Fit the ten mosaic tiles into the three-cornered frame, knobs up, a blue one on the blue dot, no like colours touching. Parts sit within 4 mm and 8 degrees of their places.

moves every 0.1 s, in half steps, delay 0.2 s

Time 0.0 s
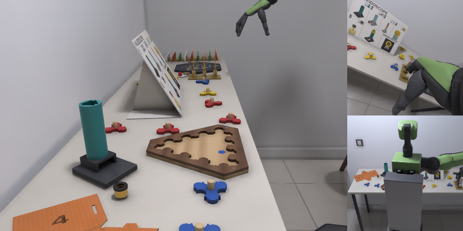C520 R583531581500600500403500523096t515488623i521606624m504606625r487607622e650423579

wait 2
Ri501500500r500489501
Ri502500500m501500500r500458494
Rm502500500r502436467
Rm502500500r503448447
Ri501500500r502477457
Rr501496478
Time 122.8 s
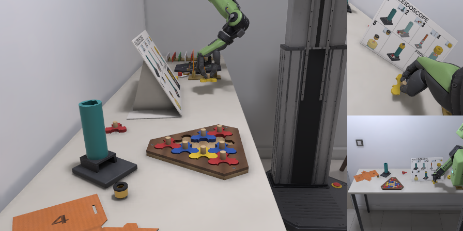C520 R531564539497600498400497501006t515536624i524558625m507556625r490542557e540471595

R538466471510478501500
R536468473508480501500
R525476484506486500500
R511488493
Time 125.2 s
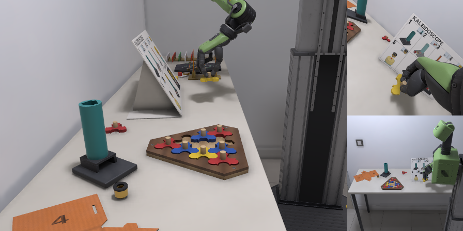C520 R530556509497600505400497495006t515536624i524558625m507556625r490542557e537471570

R502500496500498500500 B493499568
B493499564
B494499556
B496500542
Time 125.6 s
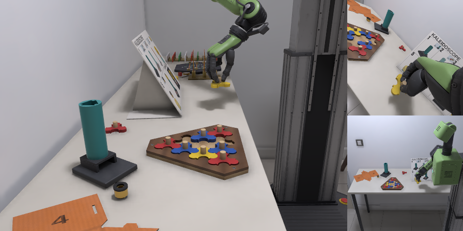C520 R537556489496600504403497476006t515536624i524558625m507556625r490542557e532472552

R498500500 B498500525
hold
R500500504500502500500
R500500504
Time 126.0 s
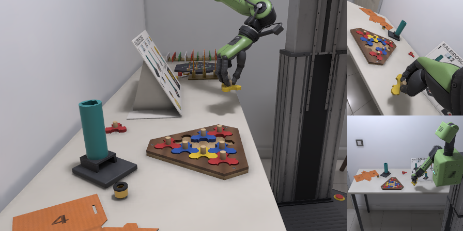C520 R542556479495600504406497465006t515536624i524558625m507556625r490542557e531471539

hold
hold
hold
R495502490498502502500
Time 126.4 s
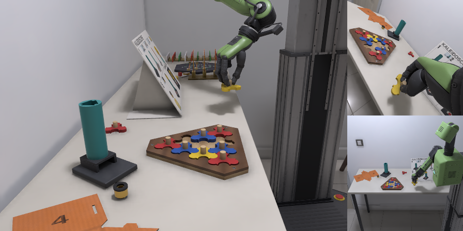C520 R542556480495600504406497466006t515536624i524558625m507556625r490542557e531472539

R488502479496506502500
R475506458495510506500
R463508439493514509500
R451512418491520509500
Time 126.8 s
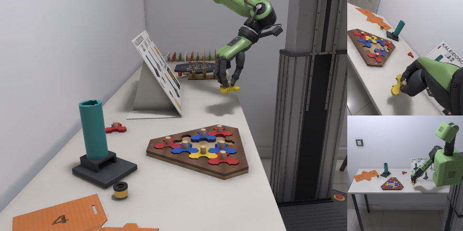C520 R540556477494600502405495469006t515536624i524558625m507556625r490542557e532473539

R442512404493524509500
R435510395495528508500t501506499i499495499r500501500
R429508391496530506500
R427510390498530500500
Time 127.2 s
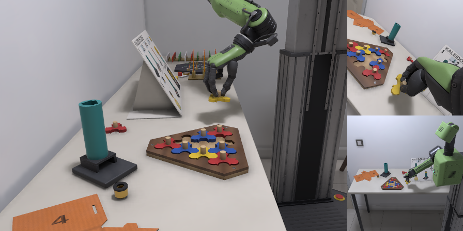C520 R529559459488599499402488484006t515536624i524558625m507556625r490542557e538488533

R425510392500530496500
R428510399501528492500
R433512411499524490500
R451528438497514488500
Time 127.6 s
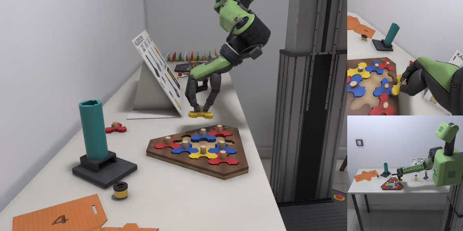C520 R515562437489599501401489505006t515536624i524558626m507555625r490543557e548501511

R471540466495506490500
R487538491498500494500
R494524500498498498500
R498512502498498500500
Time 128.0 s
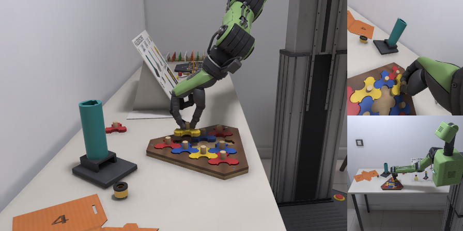C520 R506569425497600501401497515006t515536624i524558626m507555625r490543557e554502491

hold
hold
hold
hold
hold
